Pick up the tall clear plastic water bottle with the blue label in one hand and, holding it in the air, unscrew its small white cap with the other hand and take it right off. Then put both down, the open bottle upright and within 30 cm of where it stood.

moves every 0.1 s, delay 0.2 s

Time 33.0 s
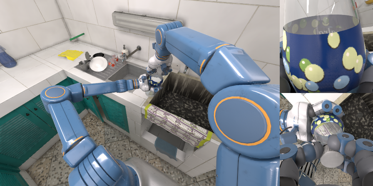C547 R523584369498591540597491524009t500485605i514511606m474524608e544536272 L527611379598498518517540410063t500544616i514458617m484458617e413591326

R500498499500496498500t498509493i489498497m524485488
R499499498500490495500t498507495i490500498m522487491
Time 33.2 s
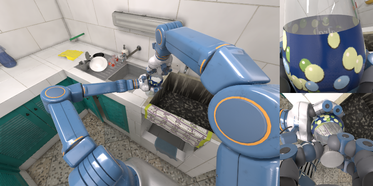C547 R523584369498592540596491525009t500485605i514511606m475524608e544537272 L527611379598498518517540410063t500544616i514458617m484458617e413591326

R499499497501483493500t498505496i491501499m521488492
R499499497501478491500t499504497i492501500m519489493
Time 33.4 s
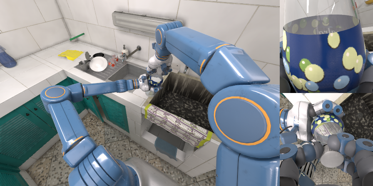C547 R523584369498592540596490527009t500485605i514511606m475524608e544537273 L527611379598498518517540410063t500544616i514458617m484458617e413591326

R500499497501473488500t499504498i491501500m518489494
R499500496501468486500t499504497i491502500m517489494
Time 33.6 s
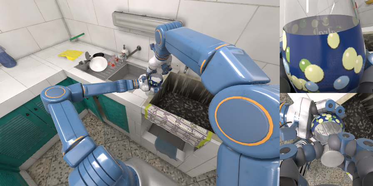C547 R523584369498592540591485539010t500485605i515511606m476525609e544536272 L527611379598498518517540410063t500544616i514458617m484458617e414591326

R500501495501462484500t499504497m516490494
R501501494501457481500t499502499i493504501m515491496
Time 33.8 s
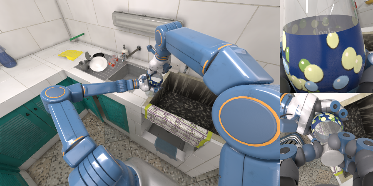C547 R523584368498592540580477556011t500485606i516511607m477526609e545536272 L527611379598498518517540410063t500544616i514458617m484458617e413591326

R502501495501455480500t499501499m514492496 Li502513498m502513498
R502500495501454480500m515491495e514500500
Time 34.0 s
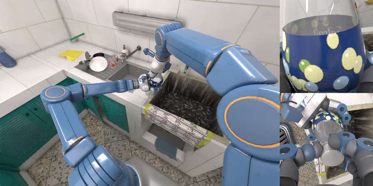C547 R523584367498592540557468575011t500485606i516511607m477526609e547536271 L527611379598497518517540410063t500544616i514458617m484458617e414591326

R503500496501454480500t499503498i492503501m515490495
R504500497501454480500t499503498
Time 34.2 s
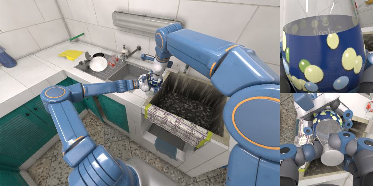C547 R523585366498592540523461589012t500484606i516512607m477526610e549536271 L527611379598497518517540410063t500544616i514458617m484458617e413591326

R504501497501454480500t499504498
R505500498501454480500t499504498
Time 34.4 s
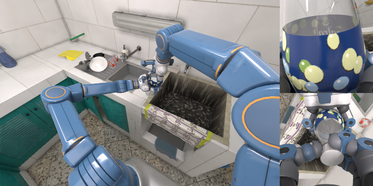C547 R524585365498591540485460590012t500484606i516512607m478526610e553536271 L527611379598497517517540410063t500544616i515458617m484458617e413591326

R505499499501454480500t499504498
R505499500501454480500t499503497
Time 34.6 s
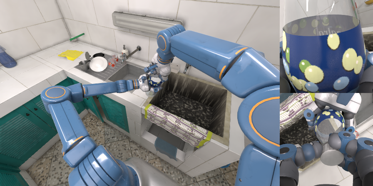C547 R525585365498591541449464578012t500484606i516512607m478526610e555537271 L527611379598497517517540410063t500544616i515458617m484458617e413591326

R505499501501454479500t499503497
R505499501501454479500t499503497
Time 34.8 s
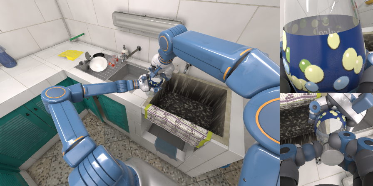C547 R526585365498591541421474555012t500484606i516512607m478526610e557537271 L527611379598497517517540410063t500544616i515458617m484458617e413591326

R504498502500454480500t499504497
R503497503500454480500t499504498
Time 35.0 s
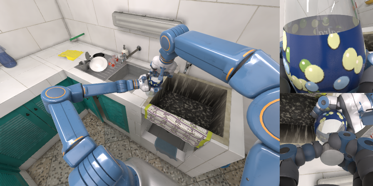C547 R527585365498591541404488523012t500484606i516512607m478526610e559538272 L527611379598497518517540410063t500544616i515458617m484458617e413591326

R503497504501455479500t499504498
R502497504501455479500t499504498
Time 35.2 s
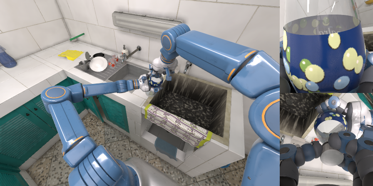C547 R528585366498591540401503488012t500484606i516512607m478526609e561540273 L527611379598497518517540410063t500544616i515458617m484458617e413591326

R501497504501454479500t499504497
R500497504501454479500t499504497
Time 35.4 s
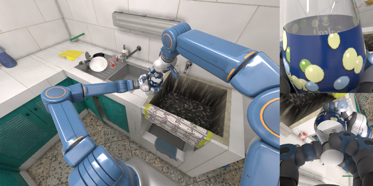C547 R528584367498591540412518455012t500484607i517512607m478526609e562541275 L527611379598497518517540410063t500544616i515458617m484458617e413591326

R499497503501457481500t499504497
R498498503501461483500t499503497e502508507
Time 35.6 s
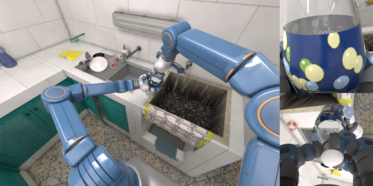C547 R528584368498592540437530429013t500484607i517512607m478526609e562543276 L527611379598498518517540410063t500544616i515458617m484458617e414591326

R498498502501468486500t499503498m514490494
R498498501501477489500t499503498
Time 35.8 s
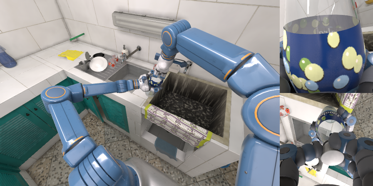C547 R528583368498592540469537413012t500484606i517512607m478526610e562544277 L527611379598498518517540410063t500544616i515458617m484458617e413591326

R499496499501486493500t499503498
R499494498500494497500t499501499i494504502m512492496
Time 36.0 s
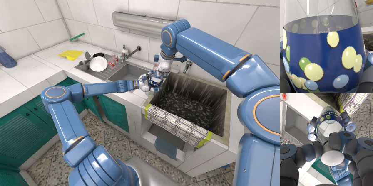C547 R528583369498592540496540408012t500484606i516512607m478526610e563546279 L527611379598498518517540410063t500544616i515458617m484458617e414591326

R500495498500498500500t499501499
Rt499501499
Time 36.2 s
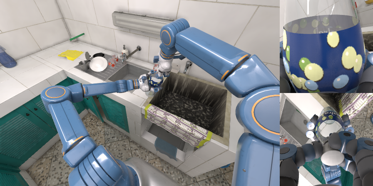C547 R528582369498592540509540409012t500484606i517512606m478526610e562546279 L527611379598498518517540410063t500544616i515458617m484458617e414591326

Rt499501499
Rm512491495
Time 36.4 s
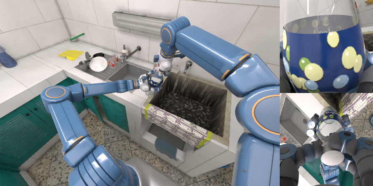C547 R528581369498592540511540409013t500484606i517512606m478527610e562546279 L527611379598498518517540410063t500544616i515458617m484458617e414591326

hold
R500498498
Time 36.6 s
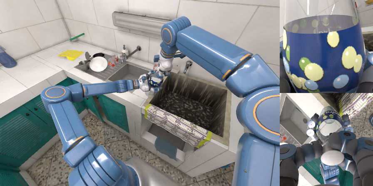C547 R528581369498592540511540409013t500484606i517512606m478527610e562546279 L527611379598498518517540410063t500544616i515458617m484458617e413591326

R501494497 Lm503513497
R506491493500501500500
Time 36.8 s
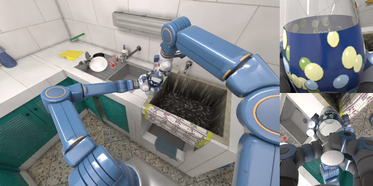C547 R528581369498592540510540409013t500483606i517512606m478526610e563546279 L527611379598498518517540410063t500544616i515458617m484458617e414591326

R513488488499502500500m511492496
R522490484498504501500m511491495
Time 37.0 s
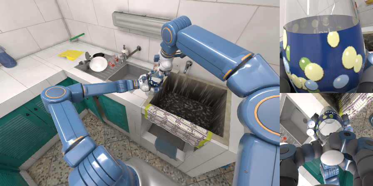C547 R528580368498592540510540409013t500483606i517512606m479526610e563545278 L527611379598498518517540410063t500544616i515458617m484458617e414591326

R532497482497505502500
R538506481497507502500 L500499500
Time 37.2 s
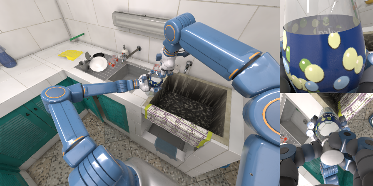C547 R531578366499592540509540409013t500483606i517512606m479526610e565544276 L527611379598498517517540410063t500544616i515458617m485458617e414591326

R540515481497508502500 L500499501
R539522481496508502500 L499500504499499500500
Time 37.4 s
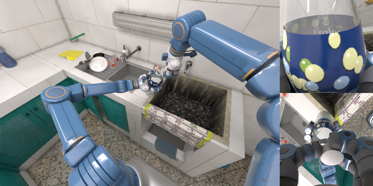C547 R537577362499592538505538408013t500483606i517512606m479526610e569542272 L527611379598497517517541410063t500544616i515458617m485458617e414591326

R538527482496508502500 L497501509498497499500
R538530483496508502500 L496502515497496499500
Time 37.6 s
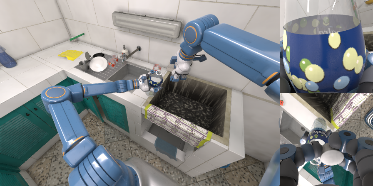C547 R546580358500593536499536407013t500483606i517512606m479526610e575540267 L527611380598497517517541410063t500544616i515458617m485458617e414591326

R537531483495508502500e522505487 L495503520496495499500
R537530484496508502500 L495504522495494499500
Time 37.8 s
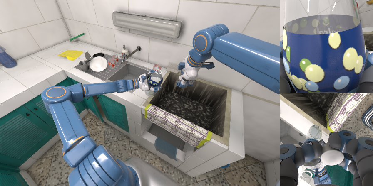C547 R555586354500594533492533406013t500483606i517512606m479526610e580540263 L526612382598497519519539410063t500544616i515458617m485458617e414592326

R538531484496508502500 L495504523495494499500
R537530483496509502500 L494503523495494498500
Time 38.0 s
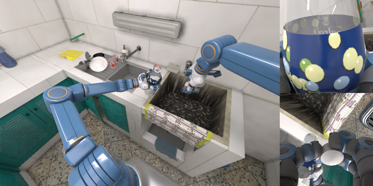C547 R563593350501595530486530406013t500483606i517512606m479526610e585541260 L525612386597497523523536409063t500544616i515458617m485458617e414593327

R537530483496509502500 L494503524494494498500
R538530483496508502500 L494504524494494499500
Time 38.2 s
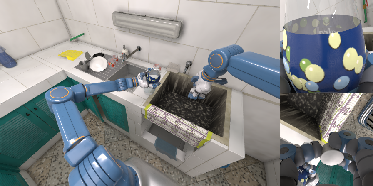C547 R571600347501596527479527406013t500483606i517512606m479526610e589542257 L524614391596497528527532409063t500544616i515458617m485458617e415594328

R538530483496508502500 L495504523495493499500
R538530483496508502500 L495503523495493499500
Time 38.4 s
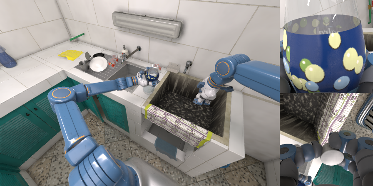C547 R580607343501597524472524407013t500483606i517512606m479526610e593543254 L523614397595497532532527409063t500544616i515458617m485458617e417595329

R537530483496508502500 L494503523495494498500
R537531483496509502500 L494503523495494498500
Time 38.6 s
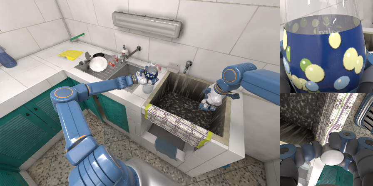C547 R588614339501598521466520408013t500483606i517512606m479526610e596545252 L522616402593498537536523410063t500544616i515458617m485458617e418597330

R537531483496509502500 L495503523495494499500
R538530483496508502500 L495503524494494499500
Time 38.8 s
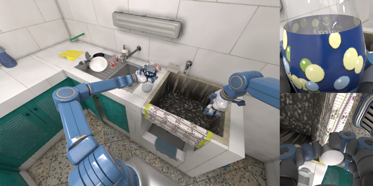C547 R597621336501598518460517410013t500483606i517512606m479526610e599547251 L521616407591498541541519411063t500544616i516458617m485458617e419598331

R537530483496508502500 L494504523494494498500
R537530483496509502500 L494504523495493499500
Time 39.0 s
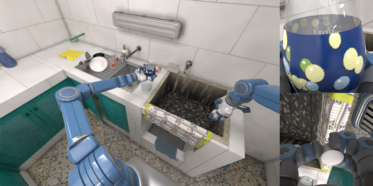C547 R605628332500599515454513412013t500483606i517512606m479526610e602550250 L520617412589499545545515412063t500544616i516458617m485458617e421598332

R537530484496508502500 L494503523495493499500e510498506
R538530484496508502500 L495504522495494499500e511499507
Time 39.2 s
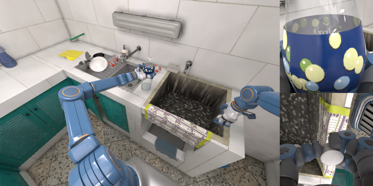C547 R613635328499599512448510415013t500483606i517512606m479526610e606554249 L518618418587500549549510413063t500544616i516458617m485458617e423599334

R538531483496509501500 L496506520496496499500e511501506
R537531483497508501500 L496509516497497499500m500513498e510504506
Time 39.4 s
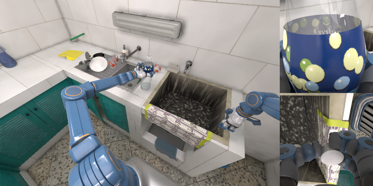C547 R622641324498600509443506418013t500483606i517512606m479526610e609558249 L517619423584501554553506416063t500544616i516458617m485458617e425599335

R536530483497508502500 L497510511e507506504
R534529484497507502500 L498511506499499500500e505505503
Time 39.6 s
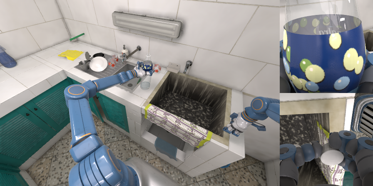C547 R630648321497600506437503422013t500483606i517512606m479526610e612563249 L516620428583502556556502417063t500544616i516458617m486458617e428598337

R530530486497506501500 L499511502
R524529489498504500500 L500509500
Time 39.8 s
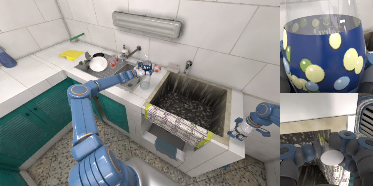C547 R638655317496600504433500426013t500483606i517512606m479526610e615569249 L516623430582502557557501418063t500544616i516458617m485458617e430600338

R516527492 L499508500
R511523494i492504502 L499505499
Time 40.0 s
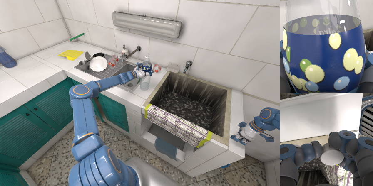C547 R645662314494600502429497430013t500483606i517512606m479526610e617575250 L516626431582503558558501418063t500544616i516458617m485458617e430601338

R506517496 L500504499
R502511498t499502499 L500503499
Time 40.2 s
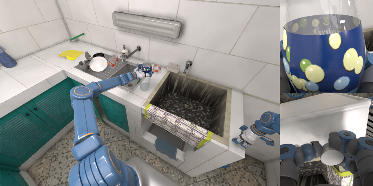C547 R649668312494600501428497430013t500483606i517512606m479526610e618581250 L516628431582503558558501418063t500544616i516458617m485458617e431603338

R501505500t499502499
R500502500t499502499 L499500500
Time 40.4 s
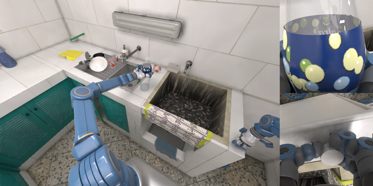C547 R651672311495600501428497430013t500483606i517512606m479526610e619584251 L516629431582503558558501418063t500544616i516458617m485458617e431603338

Rt499502499m512491495
Rt499503499i491504502m512490495
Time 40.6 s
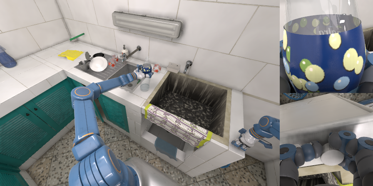C547 R651674311495600501428497430013t500483606i517512606m479526610e619585251 L516629431582503558558501418063t500544616i516458617m485458617e431604338

Rt499503499i491503502m513489494
Rt499503499 L500500499
